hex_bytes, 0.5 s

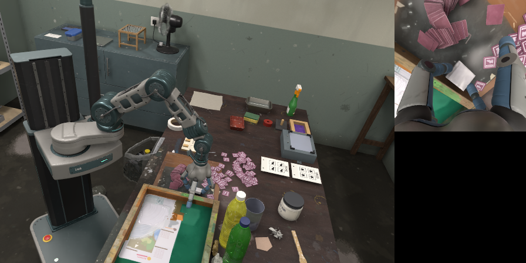R 108 970 946, -1 100 0, 96 1 -27, 52, tips 0 -36 157, 110 0 149, 0 35 157, -116 0 145. Camera 1006, 7 57 82, 99 -12 0

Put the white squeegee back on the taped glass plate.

7FE8068DD8007FF7EFC538007DA80E80080080080083C81B800800800
